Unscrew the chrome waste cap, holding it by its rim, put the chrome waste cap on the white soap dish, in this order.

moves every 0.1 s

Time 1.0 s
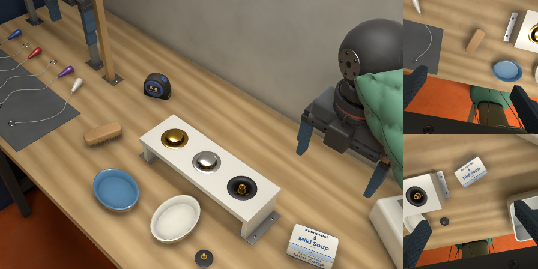C547 R559635358500600500573500432110e595634251 L443624438500600500573500432110e330625428

R500499498 L500498498500500500494
L503499497e505497501
L508502494501501500489e506492500
L515506490e509483498
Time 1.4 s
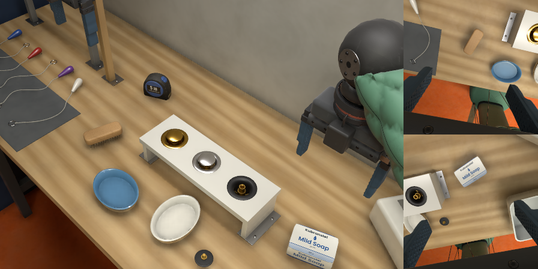C547 R559635358500600500573500432110e595634250 L445626437500600500573500431098e330623428

L521508487500501500493e513482499
L527510483500501500500e519486502
L533514481500502500494
L538517479500502500500
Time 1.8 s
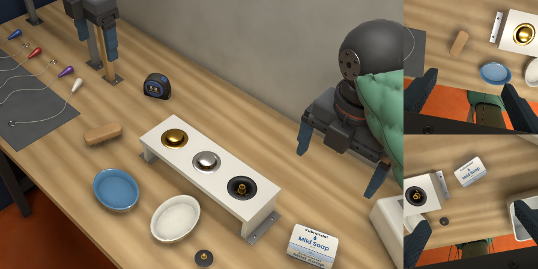C547 R559635358500600500573500432110e595634250 L457631430500600500571501430085e336617428

L540518477500502499494
L540517477e537494507
L541518476500502500494e540493506
L540518476500502500500e541495506
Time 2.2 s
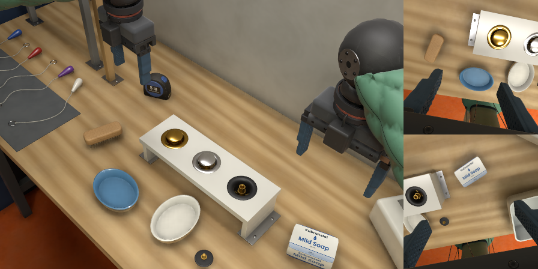C547 R559635358500600500573500432110e595634251 L474640421499600500569501428073e350614431

L541520476500502500493e543498506
L540520477e542500505
L539523477500502499494e543502504
L538524478e542504504
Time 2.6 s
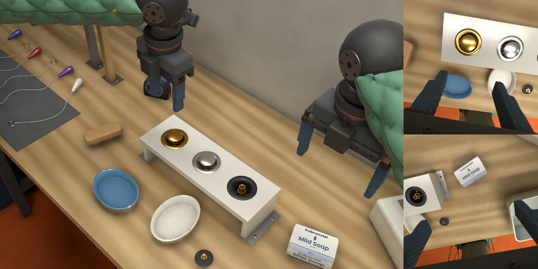C547 R559635358500600500573500432110e595634251 L491649412500600500568500426060e366613432

L536525479500501499500e542505503
L533527480500502500500e539508503
L529529483e537510502
L522527487500502499500e529511502
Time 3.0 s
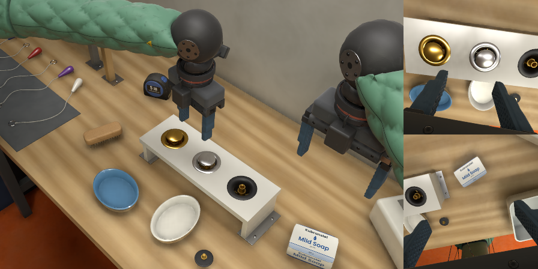C547 R559635358500600500573500432110e595634251 L505662405499600500566501425060e381614433

L516524491
L510519493500501499500
L506514495500501500500
L503507497
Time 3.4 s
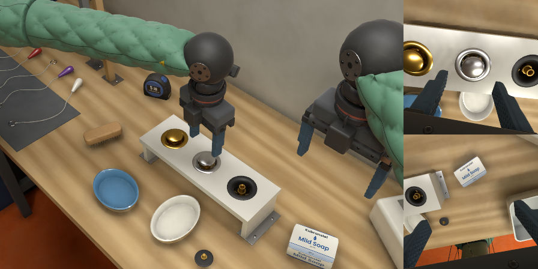C547 R559635358500600500573500432110e595634250 L509670403500600500565500424060e387618434

L501502498
hold
hold
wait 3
L499497499
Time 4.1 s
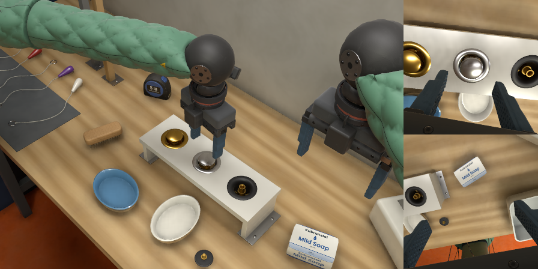C547 R559635358500600500573500432110e595634250 L510670403500600500565500424060e387618434

hold
hold
hold
L499503499500504500494
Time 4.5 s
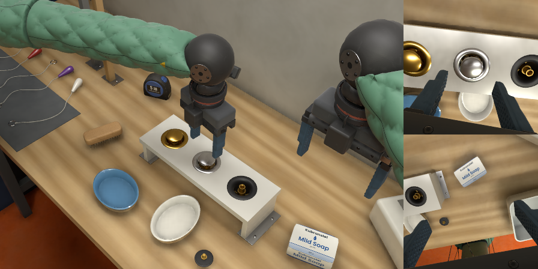C547 R559635358500600500573500432110e595634251 L510670403500600500564500423060e387618434

L500508500500509500487
L501513500500514500500
L501515500500518500500e507512503
L500515499500520500500
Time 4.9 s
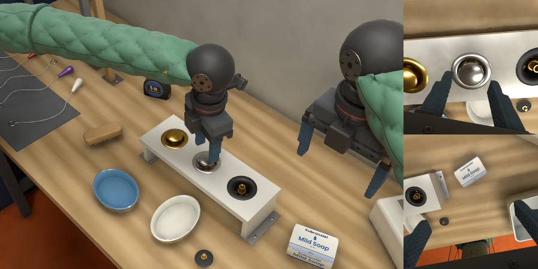C547 R559635358500600500573500432110e595634251 L510676403500600500546500411047e388621435

L499514499500521500500
L499512499500520500500
L499510500500519500500
L499506499500516500500
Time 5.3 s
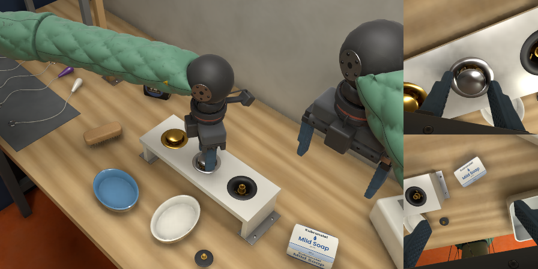C547 R559635358500600500573500432110e595634251 L510681403500600500519500402047e388626436

L499504499500511500500
L500501499501506499500
hold
L499498500500500500500
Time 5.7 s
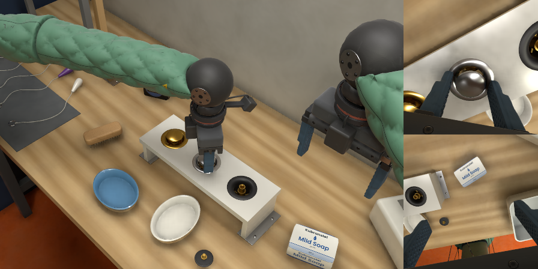C547 R559635358500600500573500432110e595634251 L510682403500600501511501401047e388627437

L499499500
L499499499500500500484e505499499
Le505499499
hold
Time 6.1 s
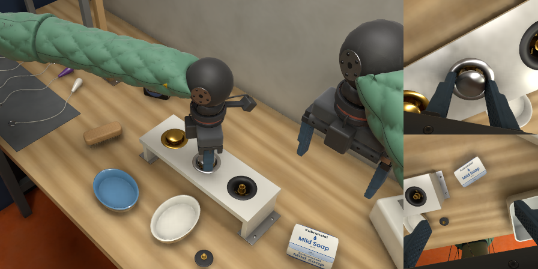C547 R559635358500600500573500432110e595634251 L510682403500600500511500401037e388626436

hold
L500499500500499500500
L500498500500492500500
L500498500500482500494
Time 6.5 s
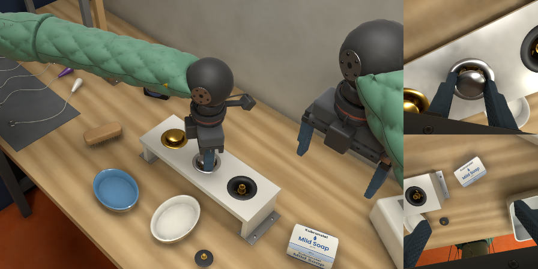C547 R559635358500600500573500432110e595634251 L510682403500600500518500402036e388626436

L500498500500465500500
L500498500500452499500e504494498
L500498500500445499500
L500498500500443499500e504490497
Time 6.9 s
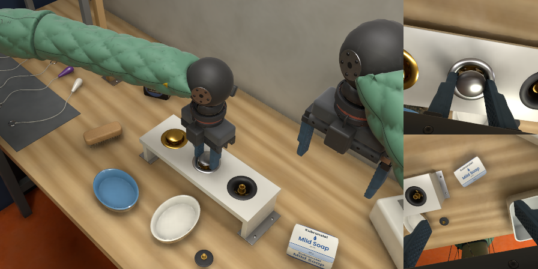C547 R559635358500600500573500432110e595634251 L510682403500600500576500435036e388623436

L500498500500443500500
L500498500500444500500
L500498500501445499500e504490496
L499498500501444500500
